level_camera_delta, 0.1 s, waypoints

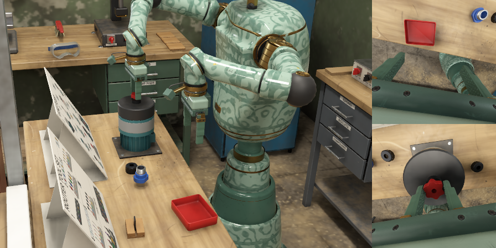R -152 763 1762, 0 100 0, -39 0 92, 37. L 48 716 1397, 1 100 0, -29 0 96, 110. Base. Camera 979, 2 45 90, 100 -4 0

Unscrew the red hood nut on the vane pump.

R501501500499448499490 L501499501500500501500 B500499500
